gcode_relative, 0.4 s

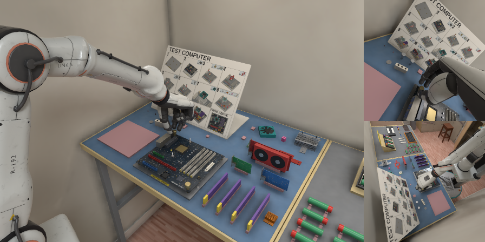R 648 258 58, 0 0 -100, 96 26 0, 17, tips 21 48 177, 34 85 178, 9 86 178, -14 56 93, -30 56 84. Base. Camera 165 -453 667, 49 67 -56, 79 -61 -4

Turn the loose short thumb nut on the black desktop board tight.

G91 G1 X-0.3 Y-1.2 Z0.4 A-0.3 B0.0 C13.3 S17.2
